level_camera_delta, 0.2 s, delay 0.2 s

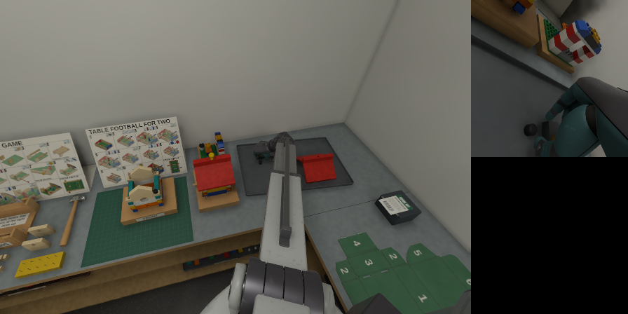R 138 867 820, 10 97 24, -91 0 41, 12, tips 15 26 121, 15 69 123, 7 36 86, -9 32 78, -18 32 70. Base. Head -36 46. Camera 912, 0 72 69, 100 0 0

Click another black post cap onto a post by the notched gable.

R501511499500500500501t500500500i500500500m500500500r500500500l500500500 B500500500 E501500
